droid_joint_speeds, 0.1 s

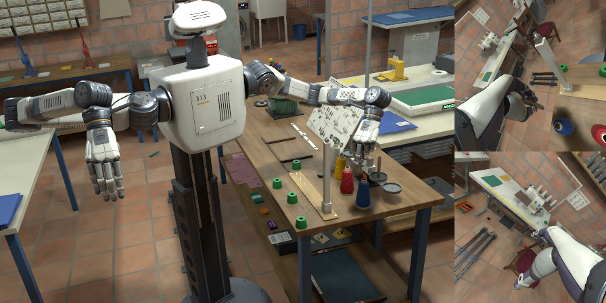R joints 65 110 -39 135 -91 79 -132, 359 -420 475, 0 -1 -100, 96 -29 0, 96, tips 15 -12 123, 21 106 124, 4 106 125, -13 107 122, -28 104 102. L joints -22 60 31 106 99 -89 -67, 362 444 236, 0 0 -100, -35 94 0, 4, tips 14 -35 124, 24 -53 126, 7 -56 125, -10 -43 56, -22 -42 51. Torso joints 829. Base. Camera 1294 -637 976, -78 45 -44, 54 84 -10

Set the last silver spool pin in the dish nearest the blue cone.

[0.00, 0.00, 0.00, 0.00, 0.00, 0.00, 0.00, 0.00, 0.000, 0.000, 0.000, 0.000, 0.000, 0.000, 0.000, 0.000, 0.000, 0.000, 0.000, 0.000, 0.000, 0.000, 0.000, -0.16, -0.21, 0.23, 0.04, -0.28, 0.23, 0.44, 1.00, 0.000, 0.000, 0.000, 0.000, 0.000, 0.000, 0.000, 0.000, 0.000, 0.000, 0.000, 0.000, 0.000, 0.000, 0.000, 0.000, 0.000, 0.000, 0.00]
